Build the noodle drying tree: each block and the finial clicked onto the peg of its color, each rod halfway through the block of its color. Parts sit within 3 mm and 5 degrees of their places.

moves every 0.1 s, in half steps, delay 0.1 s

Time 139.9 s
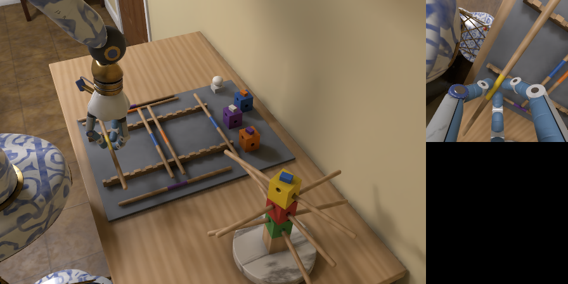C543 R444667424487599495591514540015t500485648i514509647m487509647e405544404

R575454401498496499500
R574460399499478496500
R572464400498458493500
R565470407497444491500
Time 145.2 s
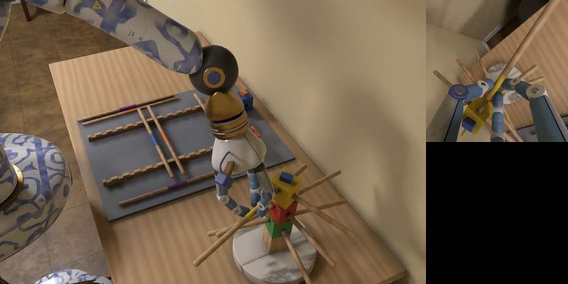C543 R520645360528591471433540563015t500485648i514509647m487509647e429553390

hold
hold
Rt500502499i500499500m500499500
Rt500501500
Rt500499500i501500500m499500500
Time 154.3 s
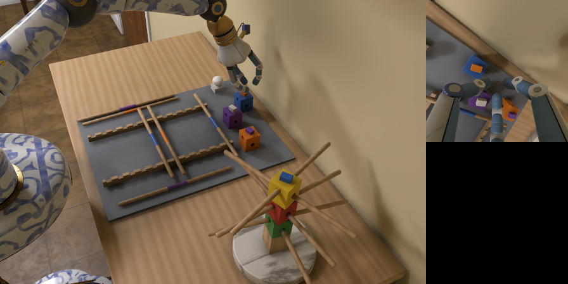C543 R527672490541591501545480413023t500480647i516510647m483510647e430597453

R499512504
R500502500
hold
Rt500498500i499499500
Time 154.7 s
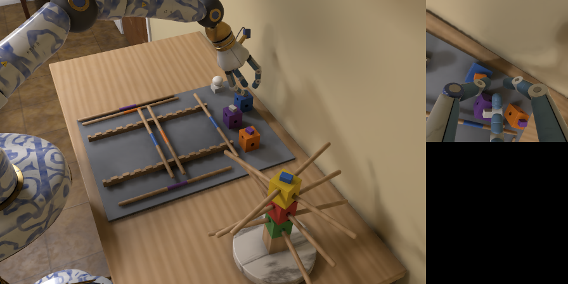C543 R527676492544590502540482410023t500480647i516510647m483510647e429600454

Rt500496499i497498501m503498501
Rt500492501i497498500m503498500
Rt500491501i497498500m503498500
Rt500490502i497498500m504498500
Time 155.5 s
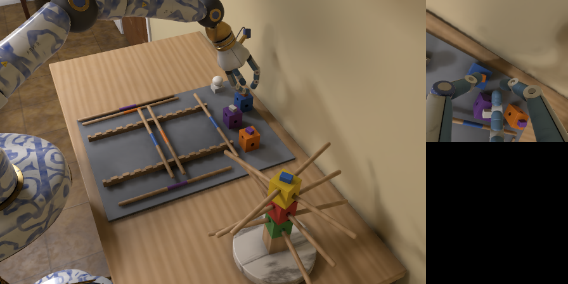C543 R527676492544590502540482410025t500464649i511507647m489506648e430599454

Rt500492500m502499499
Rt500492500
Rt500492500
Rt500493499
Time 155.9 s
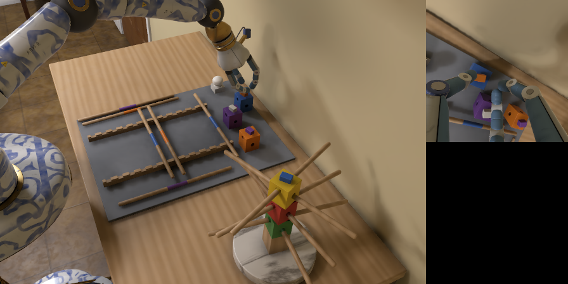C543 R527676492544590502540482410028t500454648i509505647m491505647e430599454

Rt500493499
R500510500t500493499
R499528498t500493499
R499542498
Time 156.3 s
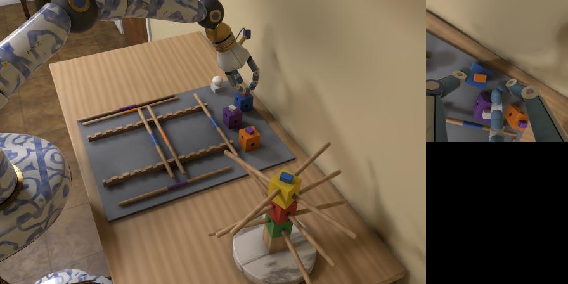C543 R527677492544590502540482410033t500446647i509505647m491505647e430600454

R499548498
R500542500
R500532500
R500520500
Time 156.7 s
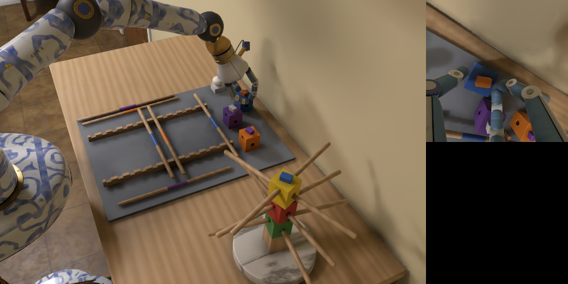C543 R527686491544590502540482410036t500442647i509505647m491505647e430604455

hold
hold
hold
Rt500512500i498499500m502499500
Rt500510501
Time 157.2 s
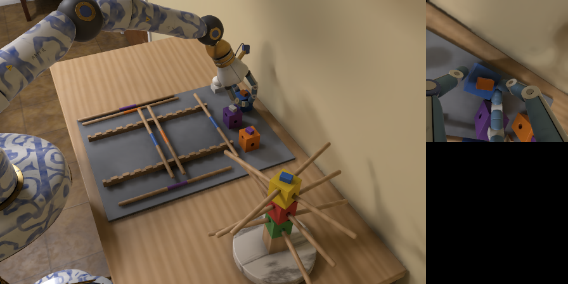C543 R527688492544590502540482410036t500442647i509505647m491505647e431606455

Rt500503502
Rt500504502i498498500
Rt500504502i498496499m502498499
Ri497495498m502497498
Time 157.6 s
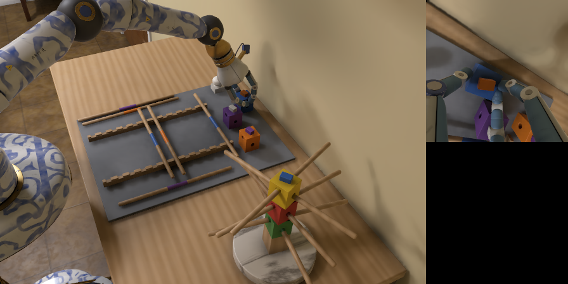C543 R527688491544590502540482410030t500448649i508505647m492505647e431606455

Rt500505502i497494497m503497498
Rm503496497
hold
hold
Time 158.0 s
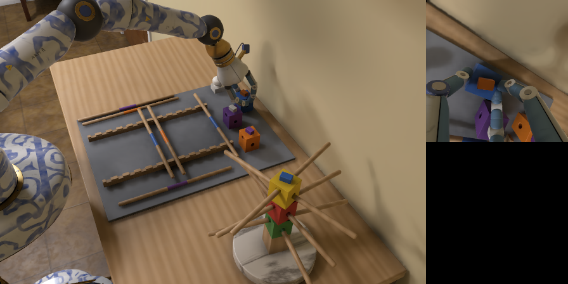C543 R527688492544590502540483410029t500448651i507504647m493504646e431605455

hold
R501484498
R501464498500500500500
R500446492500498500500
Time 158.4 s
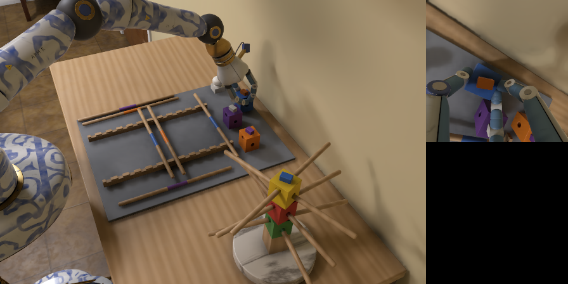C543 R527686491544590502540483410029t500448651i507503647m493503646e431605455

R502438478500496500500
R506430454499494502500
R509422428499490502500e493422469
R511420407499486502500
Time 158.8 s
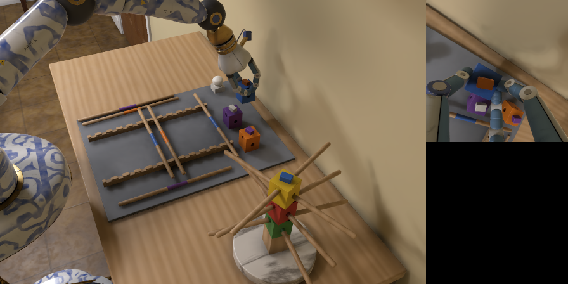C543 R528673485543590504543483411029t500448651i507503647m493503646e429594452

R513422395499484502500
R512428389499482502500
R513432385499482502500
R514434383499480504500
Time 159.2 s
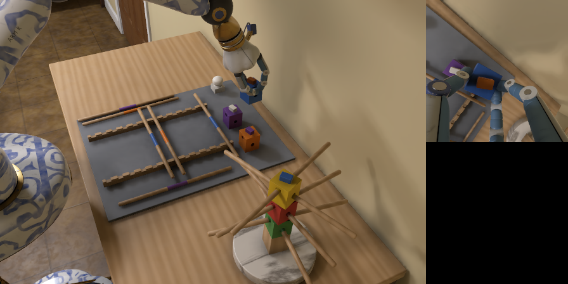C543 R530659466542590508553483417029t500448651i507503647m493503646e429576441

R514438383499480504500
R515440381499478502500
R515442381502478501500
R515442379502478501500
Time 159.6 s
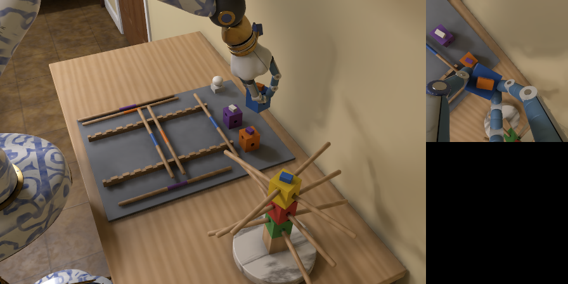C543 R533644438538591515566484427029t500448651i507503647m493503646e431564424

R515444379500478500500
R515448379500478500500
R515450379500480500500
R516452377500480500500
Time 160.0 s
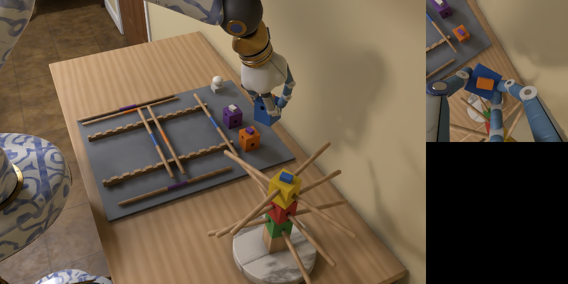C543 R536633413536591521577484438029t500448651i507503647m493503646e434559407

R514454377502482501500e526512441
R514460375502484499500
R514466375501484498500
R513482387501488498500
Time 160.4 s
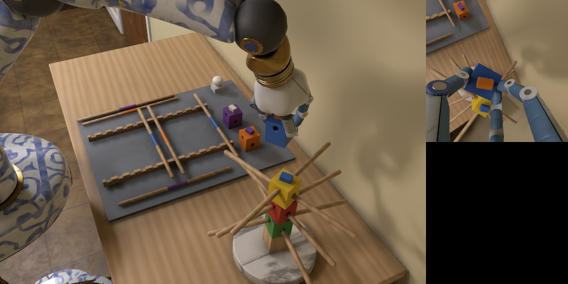C543 R539624387533591527584485448029t500448651i507503647m493503646e439561394

R511500407501492498500
R508518444501494498500
R504526474
R500520494
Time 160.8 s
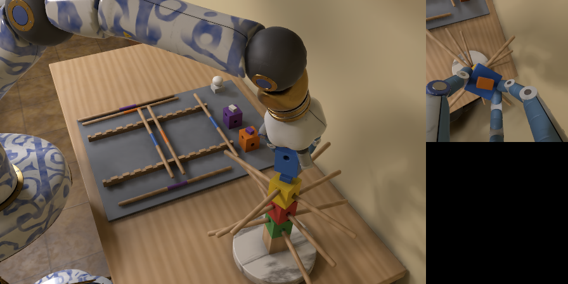C543 R540625371532590529587484454029t500448651i507503647m493503646e444566383

R500506500
hold
hold
R500504500503500505500
R499508498504498507500
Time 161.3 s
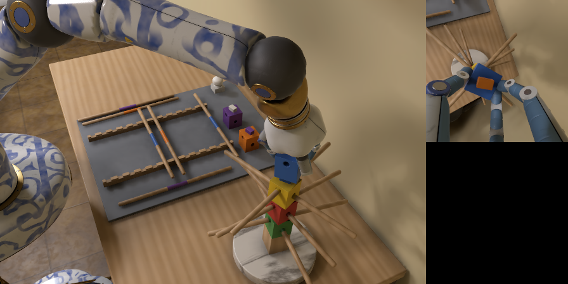C543 R541627370532590529587484453029t500448651i507503647m493503646e445566383

R499512498506498508500
R499510498507498506500
R501510498
R501514498
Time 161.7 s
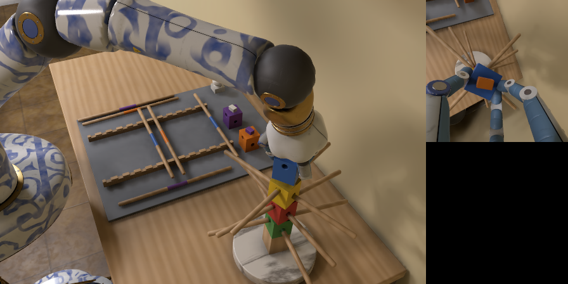C543 R540629370527591533588490454029t500448651i507503647m493503646e448570380

R500514500
R500514500
R500508500
hold
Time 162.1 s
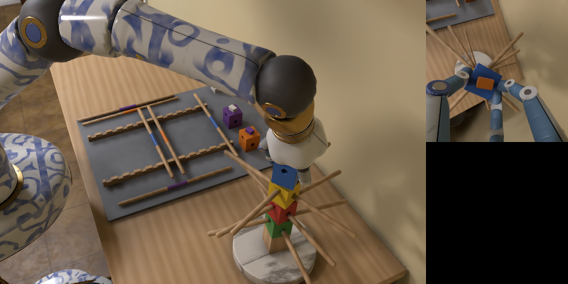C543 R540632370527591533588491454029t500448651i507503647m493503646e448571380

hold
R500502500
Rt500491499i503502500m497502500
Rt500488499
hold
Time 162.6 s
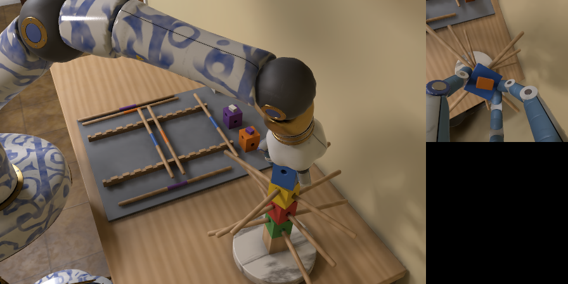C543 R540632370527591533588491454032t500445651i508504646m492503645e448571380

Rt500489498i503502500m497502500
Rt500497498i503502500m497502500
Rt500498498i503502500m497502500
Rt500501499i503502500m497502500
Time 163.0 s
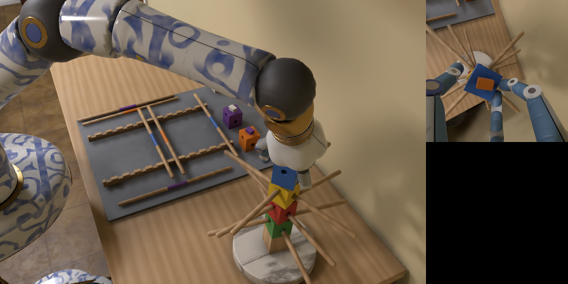C543 R540632370527591533588491454045t500434649i511506646m489505645e448571380

Rt500503499i503502500m497503500
Rt500504500i503502500m496503501
Rt500505499i503502500m496503501
Rt500505499i504502500m495503501
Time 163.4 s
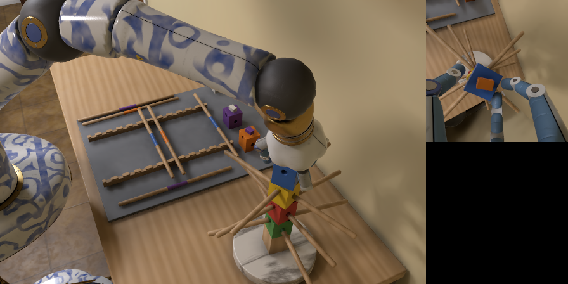C543 R540632370527591533588491454048t500437648i514508646m485508646e448571380

Rt500505499i504503500m495503501
Rt500504500i504503501m495503501
R500496500t500517499i519511500m482510500
R498480501t500511500i522513500m479512500
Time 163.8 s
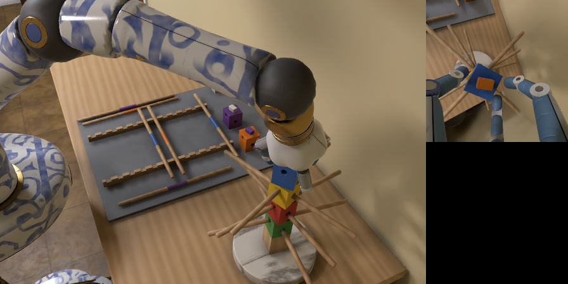C543 R540632370527591533588491454052t500443647i519511647m480512647e448571380

R493462502t500502500i524514500m477513500
R493454502500502500500t500491500i518510500m483510500
R494456500500504500500
R500470494500514500500t500496499
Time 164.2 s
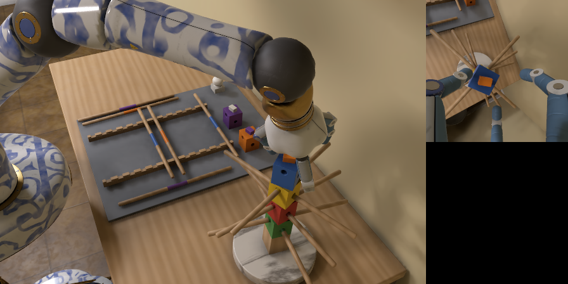C543 R539625370527591533588491453087t500447647i544525647m456525647e447569380

R506484487500524500500t500499500
R510496482500532500500i501501500
R511500478500534500500
R509500476500536500500
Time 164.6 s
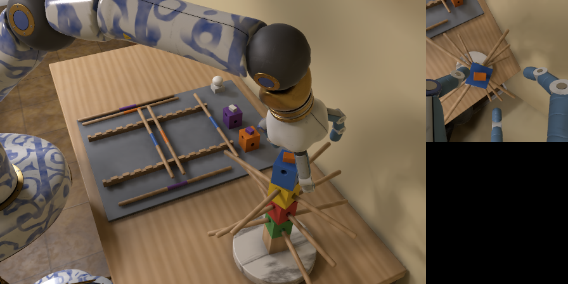C543 R540622368532591528580491441094t500444647i547527647m453527647e445567381

R511500478500534500500
R509500484500528500500
R506500487500520500500
hold
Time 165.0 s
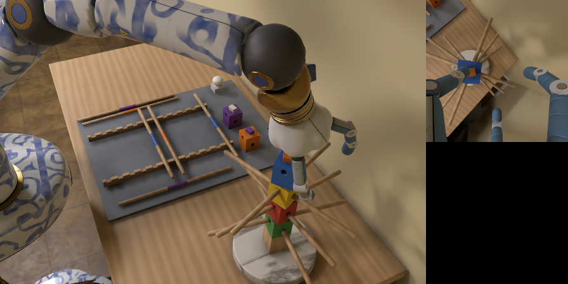C543 R543622363538590520563491423094t500444647i548528647m453527647e444566383

hold
hold
R502508499
R502516499
R502520499
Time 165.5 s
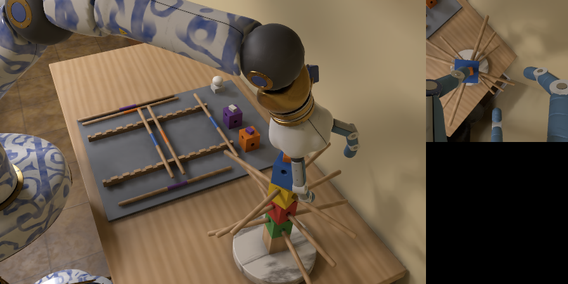C543 R543622362538590519561491421094t500444647i548528647m453527647e444566383

R502516501
R504522499
R506524500498502499500
hold
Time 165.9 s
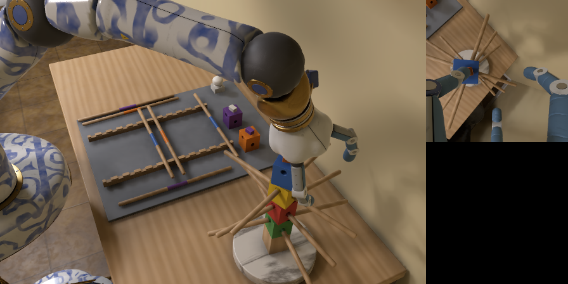C543 R543624362538590520561492421093t500445646i548528647m453527647e445567383

R504522499
hold
hold
R504516499
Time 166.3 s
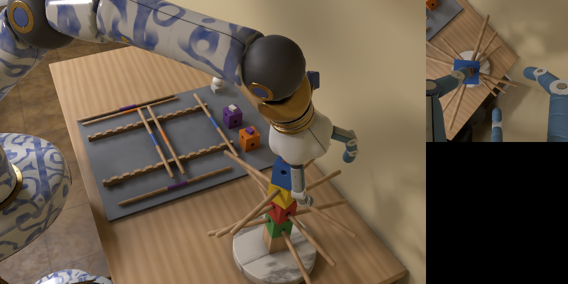C543 R543624362537590521560494421093t500446646i548528647m453527647e445567382

R504510499t500498501
R504504499
R502498499
R500490500t500498501
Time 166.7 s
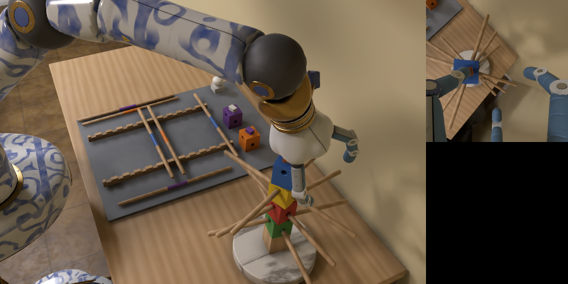C543 R543624362537590521560493421093t500445647i548528647m453527647e445567382

R499484502
R499486502t500500499
hold
R500498500
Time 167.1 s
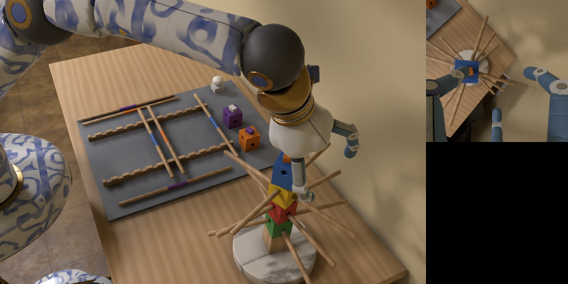C543 R543622362538590519560491421094t500444647i548528647m453527647e444566383

Rt500501500
hold
hold
R487486509498496501500t500506500i496497499m504498499
R468474522495492503500t500511500i491495499m509495499
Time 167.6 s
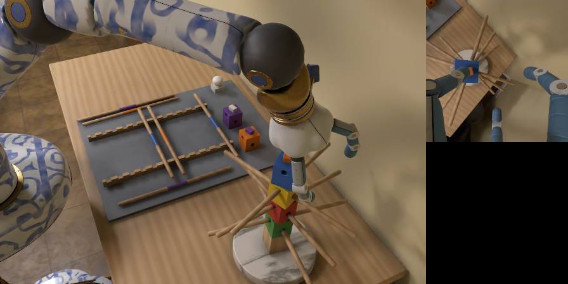C543 R543622362538590519560491421094t500445646i548528647m453527647e444566383

R438482546490486505500t500511500i490494500m510494500e454456543
R415504567487480509500t500512500i489494500m511494500
R403524582484476512500t500511500i490494500m510494500
R400536583481472513500t500512500i490494500m510494500
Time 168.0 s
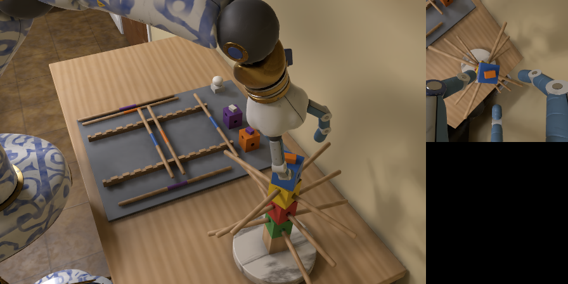C543 R532619371534593516568488428071t500457646i538522646m462522647e435557391

R404546584481466515500t500512500i490494500m510494500
R407552587483464516500t500512500i490494500m510494500
R411556588483462516500t500512500i490494500m510494500
R413558589485460516500t500507500i490494500m510494500
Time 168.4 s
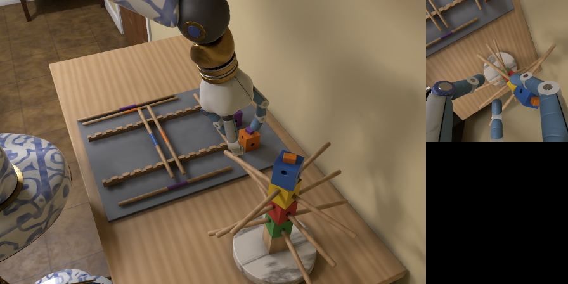C543 R514627386524596511581486444047t500470647i528516646m472516647e420549398

R417560590485458514500t500503499i496498499m505497499
R421564591488458513500t500501500i499500500m501499500
R423564592490458512500i499500500m501500500
R424568592490458512500t500504499i495497498m505497498
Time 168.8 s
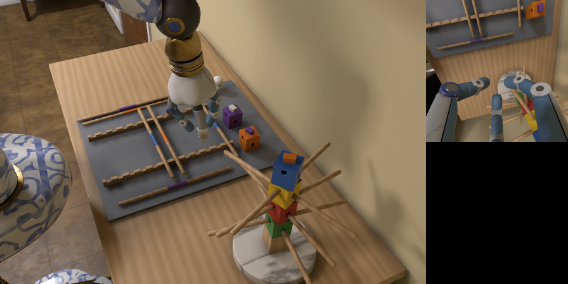C543 R494641407511599505596490475027t500478646i519511646m482510646e412546402

R431570592493458510500t500501500i499499500m502499500
R433572593495458509500t500501500i499499500m502499500
R437574592496460507500t500503499i496498499m504498499
R441576593498464506500t500499500i500500501m501500500
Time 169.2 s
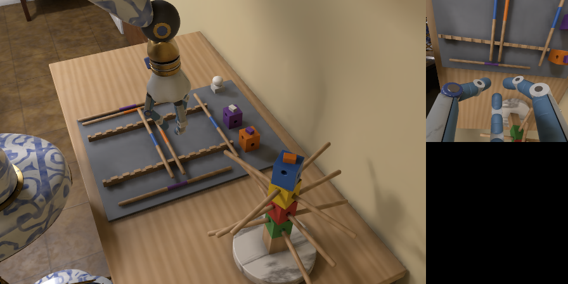C543 R479656427503600501600497505022t500480646i517510646m484509646e412547408

R447580595499468504500t500503499i496498498m504498498
R450584591499470502500t500499501i501501501m497501501
R459584580502474501500t500502500i498499499m502499499e520538565
R470578564502480501500t500499501i502501501m497502501e522540559
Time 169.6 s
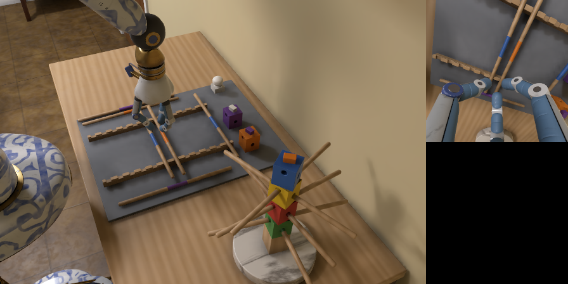C543 R467673446500600499596500530017t500482646i515509645m487508645e415553420

R483562543502486501500m498501501
R493544523502492501500i502501501
R498522506
hold
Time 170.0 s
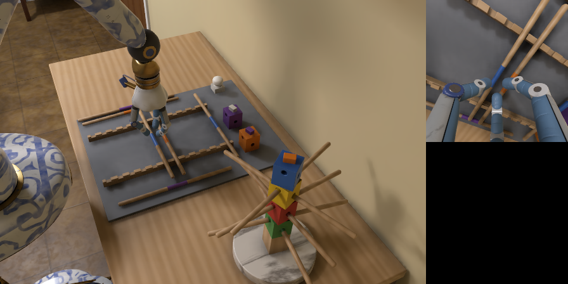C543 R463686456500600499592501540021t500481646i516509646m484509646e419560430

hold
hold
R501516502
R501532504
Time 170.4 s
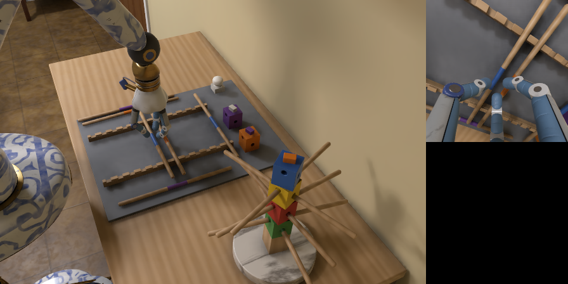C543 R463687456500600500591500540021t500481646i516510646m484509646e420560430

R501536502
R500528500501500498500
hold
R500504500
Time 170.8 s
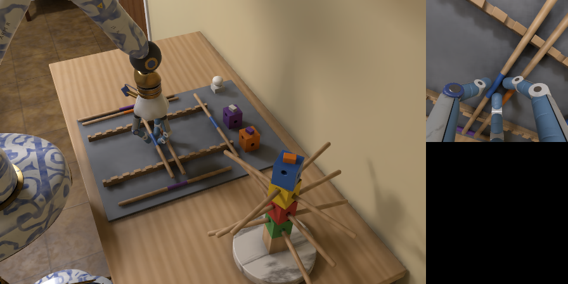C543 R463694457500600500591500540021t500481646i516510646m484509646e423564432

R500500500
hold
Rt500503501i497498500m503499500
hold
Rt500503501
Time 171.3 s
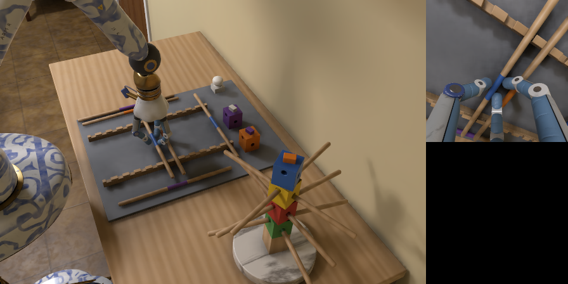C543 R463694457500600500591500540019t500482647i516509646m485509646e423564433

Rt500505499m501499500
Rt500506499i498499500
Ri498498500
Rt500506498m501498500
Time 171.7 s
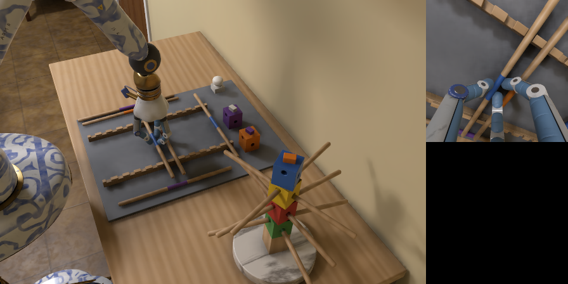C543 R463694457500600500591500540015t500486648i514509647m486509647e423564433

Rt500507498i498497500m501497500
Rt500508496i498496499m502495499
Rt500509496i498495498m502494499
Rt500509495i499494498m502493498
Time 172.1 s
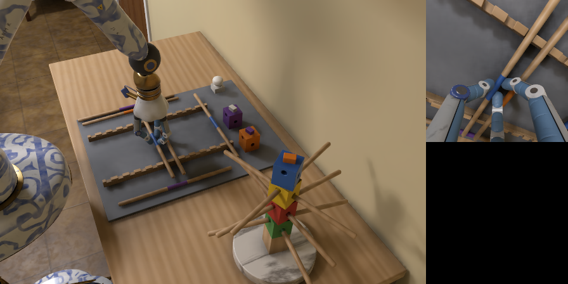C543 R463694457500600500591500540014t500487647i514509648m486509647e423564433

hold
hold
R500486500t500501500i500499500m500499500
R500472500
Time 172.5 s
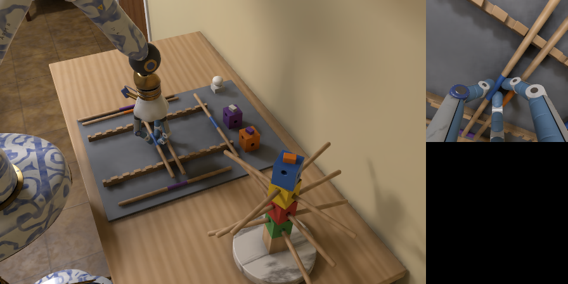C543 R463694457500600500591500540014t500487647i514509647m487509647e423564433

R501460498
R502456494m500499500
R505448483i499499499
R511440470500498500500
